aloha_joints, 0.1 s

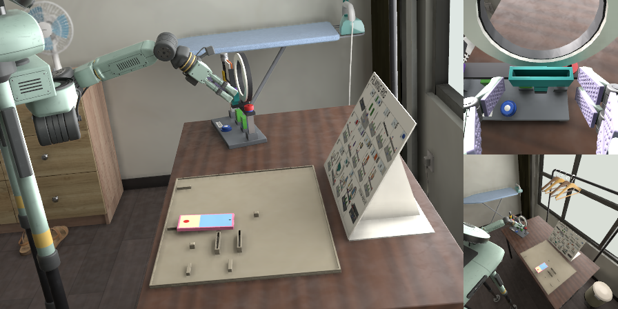R joints -78 90 74 117 102 63 -28, 789 106 955, 69 -18 -70, -25 -97 0, 88. Torso joints 604. Base. Camera -23 -1596 1497, 39 84 -38, 88 -46 -11
[-1.370, 1.577, 1.287, 2.047, 1.777, 1.105, -0.480, 0.74, 0.604, 0.000, 0.000, 0.000]

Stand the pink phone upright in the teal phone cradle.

[-1.430, 1.592, 1.240, 2.107, 1.726, 1.134, -0.481, 0.73, 0.605, 0.000, 0.000, 0.000]
